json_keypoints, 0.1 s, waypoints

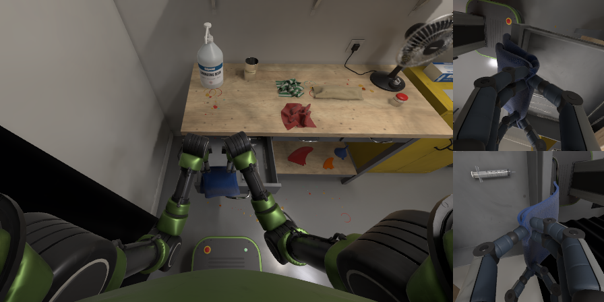R 457 -17 930, -18 8 -98, -98 -1 18, 1, tips 0 -9 144, 12 10 145, -12 8 147. L 456 93 930, -17 -8 -98, 98 11 -18, 0, tips 0 8 143, 12 -9 145, -12 -8 147. Base. Head 0 58. Camera 102 0 1645, 53 0 -85, 0 -100 0
{"right": {"points": [478.5, -26.6, 1047.8, 467.0, -16.7, 928.3, 446.2, -17.0, 932.1], "thumb": [0.0, -9.0, 143.6], "index": [11.5, 10.0, 144.9], "middle": [-11.5, 8.3, 146.6]}, "left": {"points": [476.3, 102.7, 1047.5, 465.6, 94.3, 927.9, 446.1, 92.1, 931.4], "thumb": [0.0, 7.8, 143.5], "index": [11.5, -8.6, 145.2], "middle": [-11.5, -7.8, 146.8]}, "base": [0.0, 0.0, 0.000], "head": [0.001, 1.013]}

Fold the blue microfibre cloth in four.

{"right": {"points": [498.4, -27.7, 1027.4, 491.9, -17.6, 907.6, 472.1, -17.8, 910.3], "thumb": [0.0, 19.0, 125.8], "index": [11.5, -10.5, 134.4], "middle": [-11.5, -17.3, 132.1]}, "left": {"points": [497.6, 103.2, 1026.5, 492.0, 94.4, 906.5, 472.3, 92.2, 909.2], "thumb": [0.0, -20.6, 125.0], "index": [11.5, 13.3, 133.1], "middle": [-11.5, 18.8, 132.1]}, "base": [0.9, -0.1, 0.000], "head": [-0.007, 1.011]}
